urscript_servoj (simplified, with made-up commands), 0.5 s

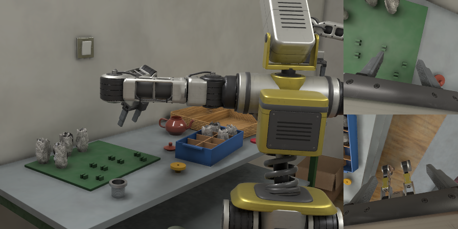R joints 124 36 -95 102 -60 99 -112, 384 -125 338, 0 0 -100, 0 -100 0, 110. L joints 88 100 -89 116 -114 84 78, 342 533 160, 21 37 -91, 87 -50 0, 74. Torso joints 379. Base. Camera -1279 243 619, 96 7 -25, 8 -100 4
right: servoj([2.1709, 0.6254, -1.6639, 1.7874, -1.0387, 1.7197, -1.9619])
right: rq_move(0)
left: servoj([1.5429, 1.7482, -1.5595, 2.0311, -1.9969, 1.4591, 1.3607])
left: rq_move(83)
set_torso([0.379])
set_base([0.000, 0.000, 0.0000])

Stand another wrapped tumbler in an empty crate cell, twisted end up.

right: servoj([2.1739, 0.6234, -1.6622, 1.7828, -1.0360, 1.7239, -1.9632])
left: servoj([1.5675, 1.9537, -1.5789, 1.8550, -1.9661, 1.3719, 1.1321])
set_torso([0.378])
set_base([0.000, 0.000, 0.0002])
